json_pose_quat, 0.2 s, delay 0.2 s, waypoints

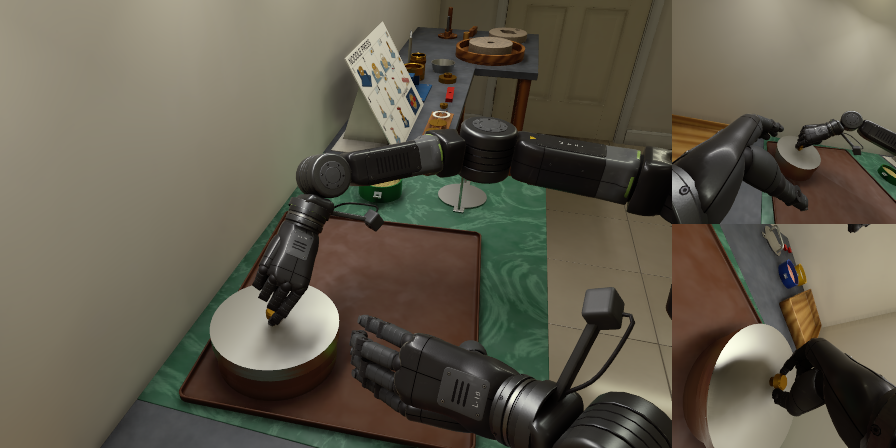R 695 -98 98, 44 2 -90, -1 100 2, 12, tips 14 28 124, 15 66 125, 7 45 63, -10 43 56, -22 42 51. L 502 122 259, 13 -86 -50, -97 0 -24, 96, tips 15 12 123, 21 -106 124, 4 -106 125, -13 -107 122, -28 -104 102. Camera 566 547 676, 4 -84 -54, -100 -4 -1
{"right": {"position": [0.695, -0.098, 0.098], "rotation": [0.225, 0.000, 0.974, 0.012], "gripper": 0.012, "thumb": [0.014, 0.028, 0.124], "index": [0.015, 0.066, 0.125], "middle": [0.007, 0.045, 0.063], "ring": [-0.010, 0.043, 0.056], "little": [-0.022, 0.042, 0.051]}, "left": {"position": [0.502, 0.122, 0.259], "rotation": [0.269, 0.570, -0.653, 0.420], "gripper": 0.096, "thumb": [0.015, 0.012, 0.123], "index": [0.021, -0.106, 0.124], "middle": [0.004, -0.106, 0.125], "ring": [-0.013, -0.107, 0.122], "little": [-0.028, -0.104, 0.102]}}

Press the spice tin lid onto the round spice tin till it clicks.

{"right": {"position": [0.673, -0.102, 0.147], "rotation": [0.216, -0.002, 0.976, 0.000], "gripper": 0.022, "thumb": [0.014, 0.019, 0.124], "index": [0.015, 0.075, 0.125], "middle": [0.007, 0.044, 0.066], "ring": [-0.010, 0.042, 0.057], "little": [-0.022, 0.041, 0.053]}, "left": {"position": [0.501, 0.122, 0.260], "rotation": [0.268, 0.569, -0.654, 0.421]}}
